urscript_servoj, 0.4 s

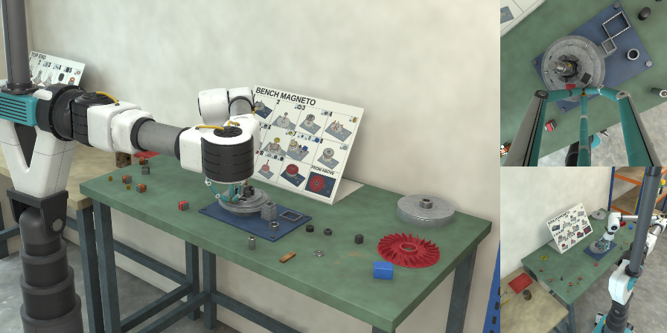R joints 91 98 -85 133 -97 81 14, 356 -373 67, 22 -3 -97, -91 -36 -20, 7, tips 0 -10 200, 9 4 200, -8 5 199. Torso joints 314. Base. Camera -921 -1222 791, 79 49 -38, 53 -85 1
servoj([1.5862, 1.7177, -1.4917, 2.3161, -1.7015, 1.4195, 0.2396])
rq_move(245)
set_thumb([0.000, -0.010, 0.200])
set_index([0.009, 0.004, 0.200])
set_middle([-0.008, 0.005, 0.199])
set_torso([0.314])
set_base([0.000, 0.000, 0.0000])

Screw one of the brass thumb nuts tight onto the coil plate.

servoj([1.5509, 1.7154, -1.4571, 2.3182, -1.7024, 1.4188, 1.3244])
rq_move(255)
set_thumb([0.000, 0.002, 0.196])
set_index([-0.006, -0.002, 0.194])
set_middle([0.003, -0.005, 0.194])
set_base([0.000, 0.000, 0.0001])
